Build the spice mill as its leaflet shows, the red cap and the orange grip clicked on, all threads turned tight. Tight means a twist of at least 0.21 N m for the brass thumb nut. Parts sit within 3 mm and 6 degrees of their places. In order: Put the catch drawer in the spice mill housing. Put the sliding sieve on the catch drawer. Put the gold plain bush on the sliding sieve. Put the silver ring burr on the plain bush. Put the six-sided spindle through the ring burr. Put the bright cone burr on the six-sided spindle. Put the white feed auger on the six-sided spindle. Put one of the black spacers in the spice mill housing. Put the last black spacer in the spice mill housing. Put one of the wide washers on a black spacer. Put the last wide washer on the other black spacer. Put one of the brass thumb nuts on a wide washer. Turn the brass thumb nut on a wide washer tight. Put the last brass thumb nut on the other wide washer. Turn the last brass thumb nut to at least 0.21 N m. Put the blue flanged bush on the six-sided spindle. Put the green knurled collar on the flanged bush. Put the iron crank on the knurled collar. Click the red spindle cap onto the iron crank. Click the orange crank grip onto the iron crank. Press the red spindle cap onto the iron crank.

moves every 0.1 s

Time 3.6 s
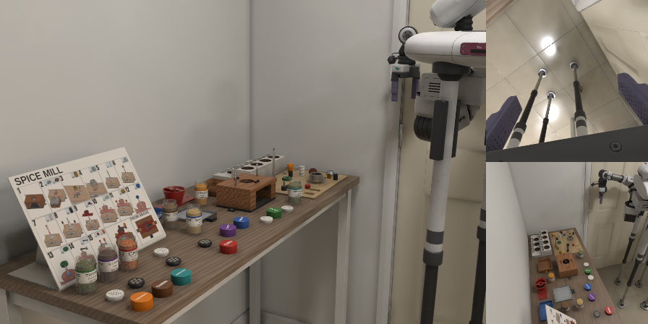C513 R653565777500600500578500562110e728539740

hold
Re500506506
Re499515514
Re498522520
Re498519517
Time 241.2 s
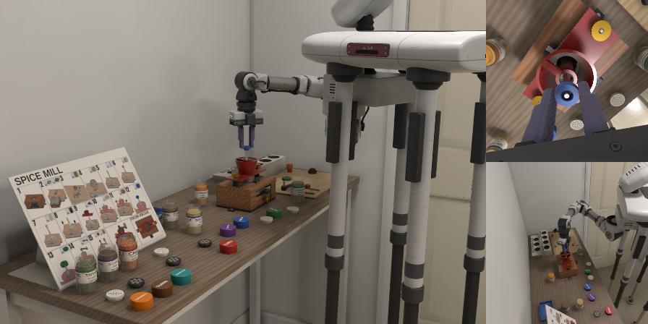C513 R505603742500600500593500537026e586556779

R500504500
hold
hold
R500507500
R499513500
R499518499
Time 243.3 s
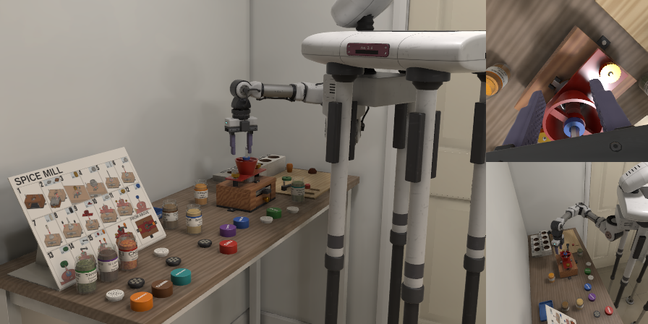C513 R501612757500600500593500538054e588562780

R523522546501499500500
R527523544501498501500
R530523543
R532523542500499500500
R532522541
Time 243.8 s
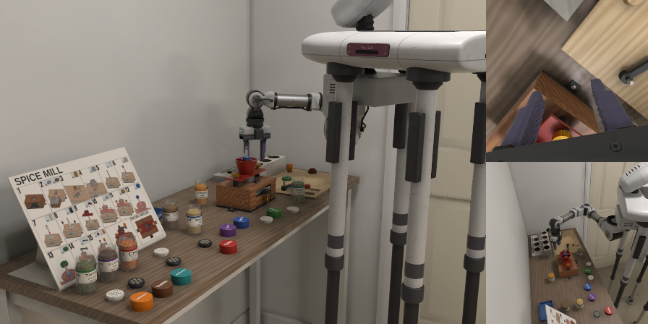C513 R515624780499600500592500540054e605570778

R533522539501499500500
R535522538501498500500
R537523537
R536523537500499500500
R536522537501499500500
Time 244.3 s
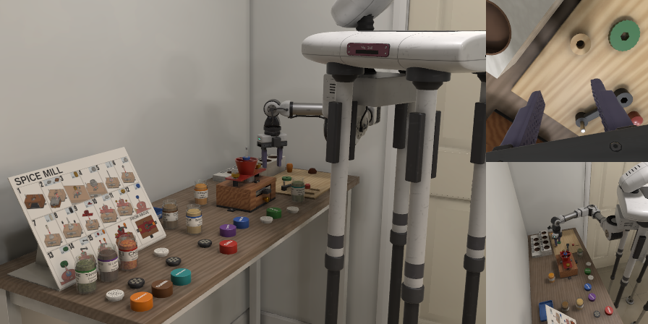C513 R533635799499600500591500542054e619576773

R535520535
R532519532501499500500
R524515525
R517510517
R508505508
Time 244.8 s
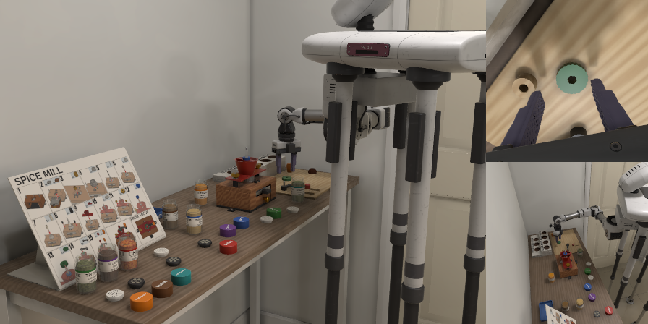C513 R547644813499600501590500543054e626580769

R503502503500500500500
hold
hold
hold
hold
R500508500
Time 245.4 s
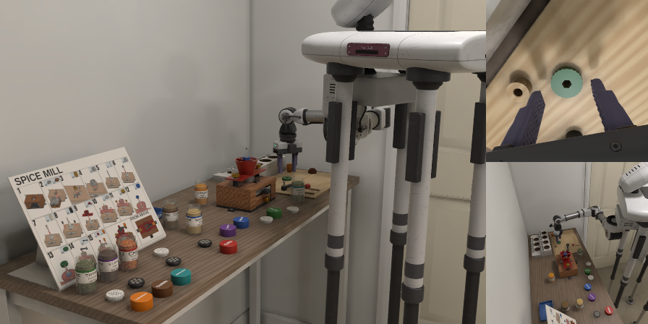C513 R548644813499600501590500543054e626580769

R499515501499500499500
R499519500e497511501
R499515500e498511500
R500509500
hold
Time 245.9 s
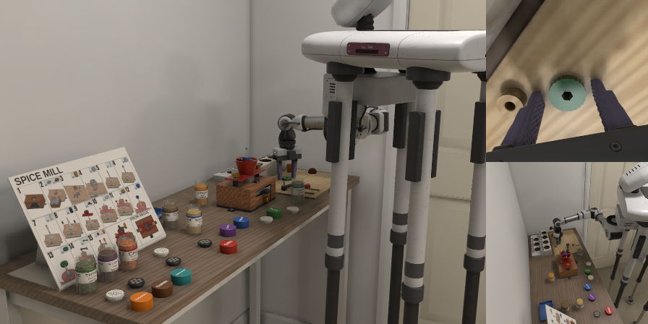C513 R547651814500600500590500543054e625584769

R500501500
R500500500500500500460
R500500500500500500460
R500500500500500500460
R500500500500500500460
R500500500500500500490
R500500500500500500490
R500499500500500500490
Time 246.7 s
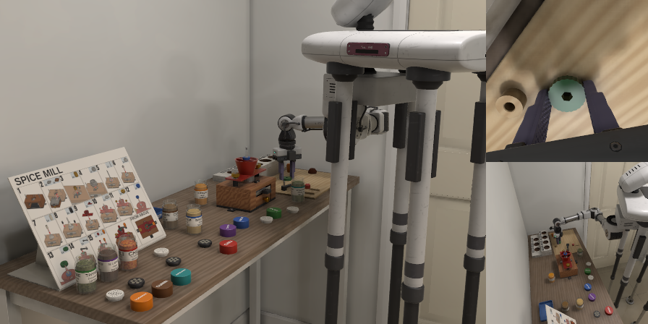C513 R547651814500600500590500543038e625584769

R500491500
R499481498
R496469493500499500500
R491462484500497500500
R484462472500495500500
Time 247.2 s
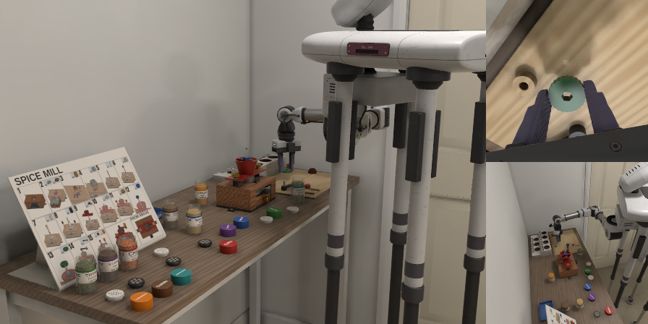C513 R546640811500600500590500544038e626579769

R478466461500494500500
R474469456500494500500
R473469454499493500500
R473470454499493500500
R474470454499493500500
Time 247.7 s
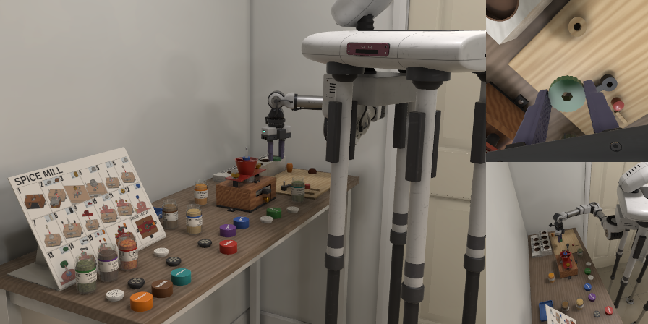C513 R535625792500600501585500553038e621570771

R473470455500494500500
R473470455500493500500e475486509
R473470455499493500500
R474470455499493500500
R474470455500493500500
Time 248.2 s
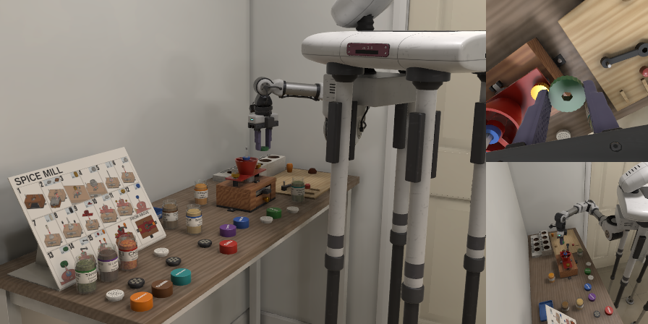C513 R520609767500600501577500564038e608561776

R474470454500493500500
R474471455499494500500
R476474458499494500500
R480484466500495500500
R485496475500496500500
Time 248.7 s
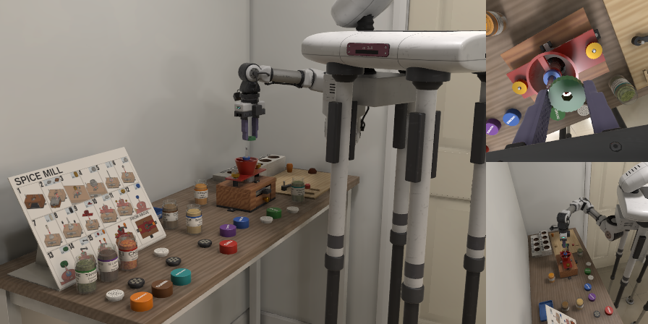C513 R507595746500600501570499572038e590551777

R491509486
R496516494
R499513498
hold
hold
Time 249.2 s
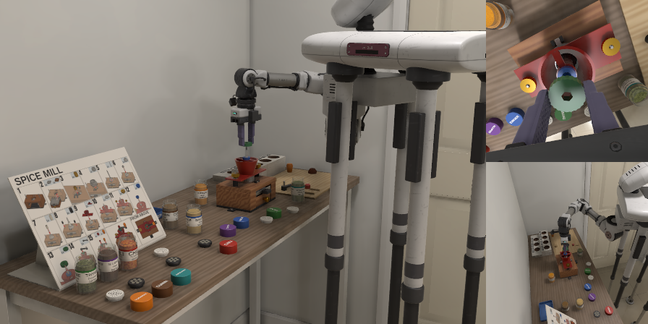C513 R505600742500600501569500573038e586552778

hold
R500501501500499500500
R499503501500499501500
R499505500
R500506500
R500507500
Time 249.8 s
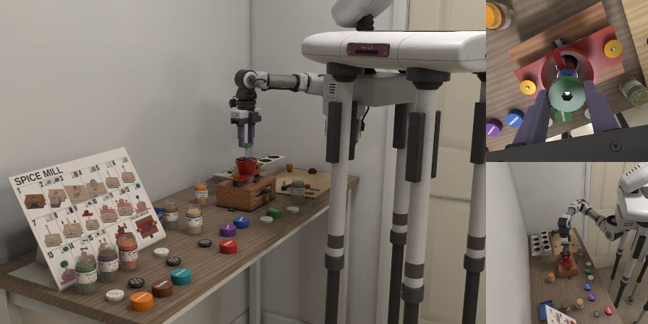C513 R504602742499600501568500573038e586553778

R500507500
R500506500
R500506500
R500506500
R500504500
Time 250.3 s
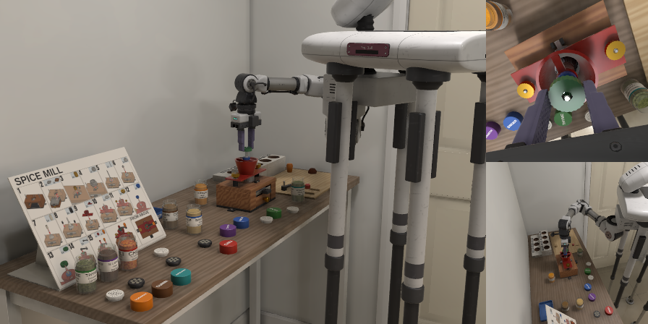C513 R504605742499600501568500573038e587555779

hold
hold
R500506500
R500512500
R500515500
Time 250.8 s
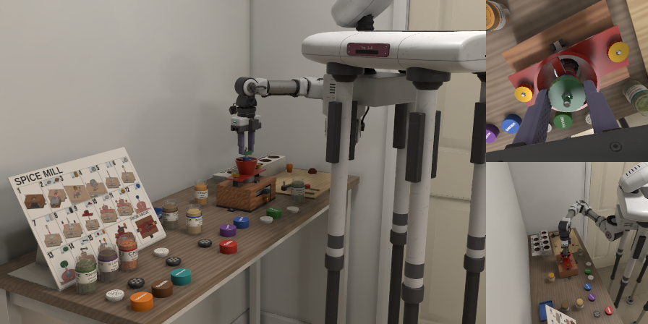C513 R504608742499600500568500573038e587556779

R500512500500500500510
R500507500
hold
hold
R500498500
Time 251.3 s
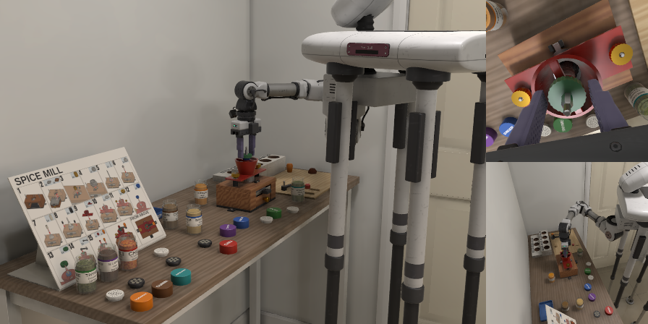C513 R504611742499600500568500573048e587558779

R500492500
R500484500
R502474502500501499500
R504469504500503499500
R509477508500505500500
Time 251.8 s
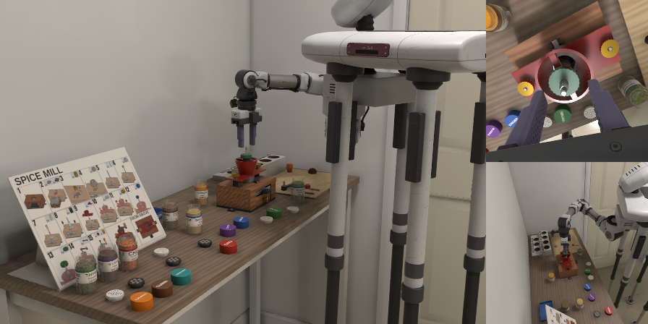C513 R505600743500600500570500571048e587553778

R514490513500508500494
R520499519500511500500
R524504523499514500500
R528514527499517500500e539507493
R530524529500518500500
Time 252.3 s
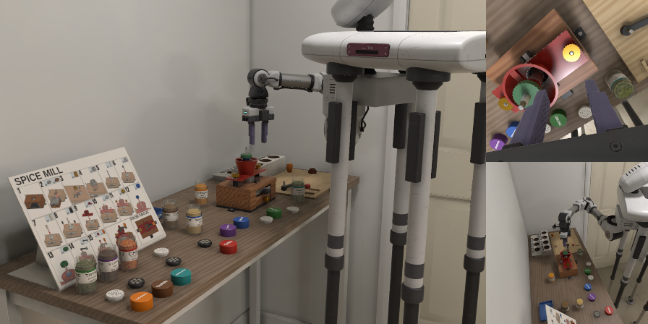C513 R517602754500600500584501553042e602554776

R532530531500519499500
R533531531500519500500
R533532532500520500500
R533532532500520500500
R533532532500520499500
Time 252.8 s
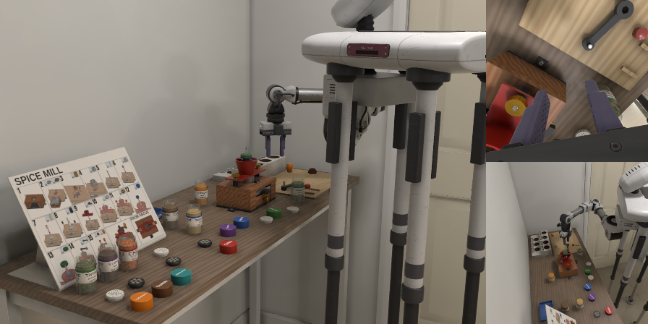C513 R534618769500600499598501522042e622563770

R533531532501519499500
R533531532501519500500
R533531532500519500500
R532530530500519500500
R528528528500517500500
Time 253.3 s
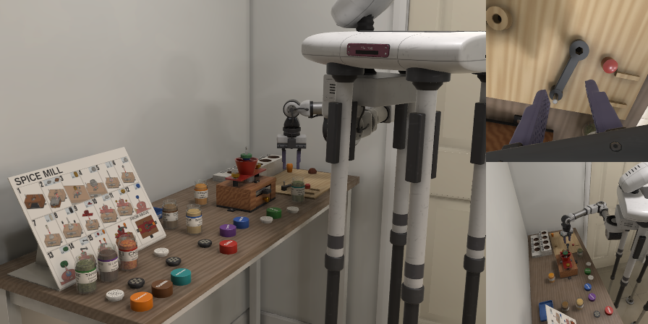C513 R550634785500600499599500489042e636571762

R522521521500513500500
R515514515500509500500
R508507507
R502503503501502500500
hold
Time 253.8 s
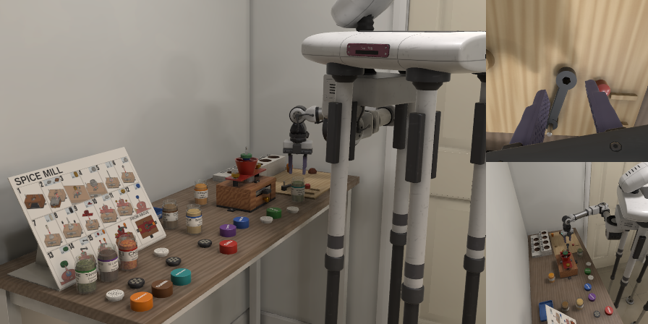C513 R556640790500600500597500478042e640574759

hold
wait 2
R500506500
R500514500501500500500
R500522500
R499524500
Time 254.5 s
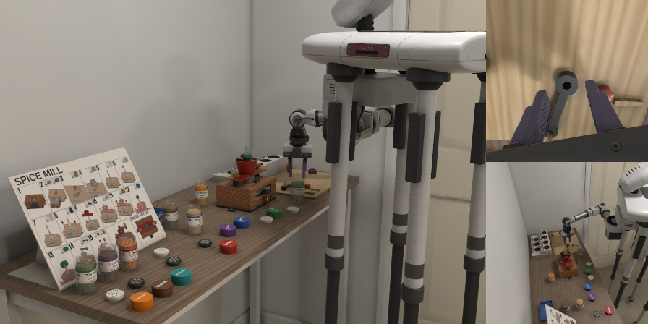C513 R556644790500600501597501478042e640576759

R500521500
R500516500500500500460
R500508500500500500460
R500503500500500500460
hold
